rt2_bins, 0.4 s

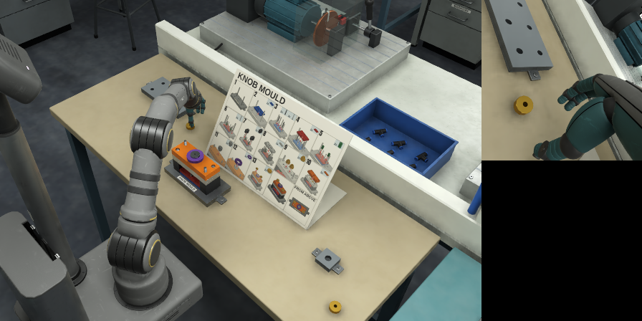R 530 335 76, -1 -3 -100, 87 50 -2, 59, tips 13 3 104, 18 75 105, 3 75 105. Base. Camera -243 -663 1151, 49 50 -71, 72 -70 0

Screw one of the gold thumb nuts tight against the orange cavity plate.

0 130 149 105 132 130 128 69 128 128 128 128 128 128 128 128 128 128 128 128
